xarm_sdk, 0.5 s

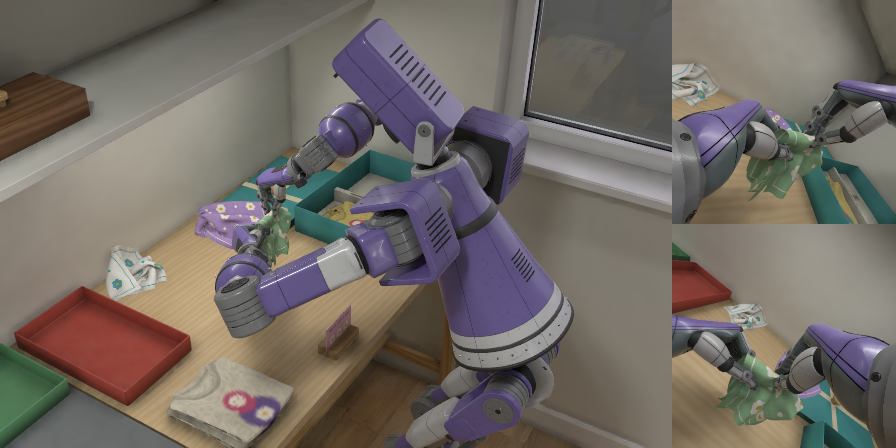R 525 -14 198, 13 2 -99, 98 13 14, 0, tips 14 35 125, 21 48 125, 6 50 127, -13 47 122. L 514 18 158, -1 -95 -31, -100 1 0, 0, tips 15 -41 126, 21 -53 126, 2 -49 126, -13 -47 122. Base. Camera -515 1331 1281, 44 -70 -55, -85 -53 0
right.set_servo_cartesian([524.8, -14.0, 197.5, 172.2, -0.1, 97.8])
right.set_gripper_position(0)
right.move_thumb(13.6, 35.5, 125.3)
right.move_index(20.9, 48.4, 125.0)
right.move_middle(6.1, 50.2, 126.9)
right.move_ring(-12.9, 46.9, 121.5)
left.set_servo_cartesian([513.9, 18.0, 158.4, -179.8, -71.9, -90.6])
left.set_gripper_position(0)
left.move_thumb(15.3, -41.0, 126.0)
left.move_index(21.4, -53.1, 126.4)
left.move_middle(1.8, -48.7, 125.5)
left.move_ring(-12.6, -46.8, 121.5)
base.move(0.0, 0.0, 0.0)

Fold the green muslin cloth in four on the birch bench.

right.set_servo_cartesian([524.9, -13.9, 197.7, 172.2, -0.1, 97.8])
right.move_thumb(19.1, 71.5, 108.3)
right.move_index(18.7, 29.0, 115.8)
right.move_middle(4.9, 36.6, 120.1)
right.move_ring(-12.8, 47.7, 121.5)
left.set_servo_cartesian([513.1, 17.5, 158.4, -179.8, -71.9, -90.6])
left.move_thumb(19.6, -79.8, 107.0)
left.move_index(18.7, -28.0, 115.1)
left.move_middle(4.7, -38.7, 120.0)
base.move(0.0, 0.1, 0.0)
